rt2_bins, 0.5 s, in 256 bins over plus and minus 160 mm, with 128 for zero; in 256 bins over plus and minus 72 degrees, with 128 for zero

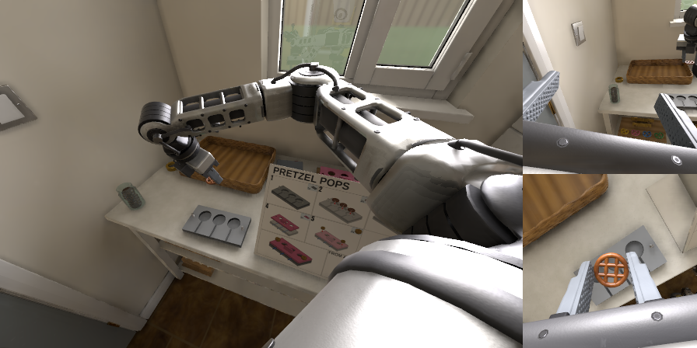R 489 -153 235, 11 -37 -92, -96 -28 0, 38. L 339 423 423, 77 -63 -7, -61 -71 -35, 110. Base. Head -36 42. Camera 107 -49 575, 60 -44 -67, -59 -81 0

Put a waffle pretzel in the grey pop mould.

0 105 118 59 129 129 164 170 128 128 128 128 128 128 0 128 128 128 128 128
